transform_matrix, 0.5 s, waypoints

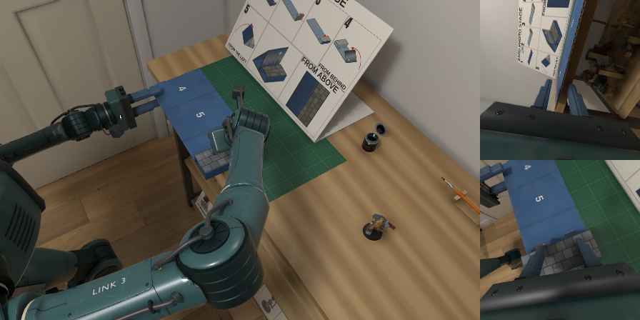R 551 27 44, 13 54 -83, 98 -21 1, 60. L 483 286 2, 100 -5 0, 0 0 -100, 32. Base. Camera 257 -480 764, 32 50 -80, 85 -53 1
right matrix: 0.174 0.977 0.125 0.551 0.816 -0.214 0.538 0.027 0.552 0.009 -0.834 0.044; gripper: 0.060
left matrix: -0.047 0.001 0.999 0.483 -0.999 0.004 -0.047 0.286 -0.004 -1.000 0.001 0.002; gripper: 0.032
base: 0.000 0.000 0.000

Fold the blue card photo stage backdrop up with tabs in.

right matrix: 0.173 0.977 0.124 0.550 0.819 -0.213 0.533 0.027 0.547 0.009 -0.837 0.038
left matrix: -0.047 -0.003 0.999 0.486 -0.999 0.005 -0.047 0.286 -0.004 -1.000 -0.003 0.001
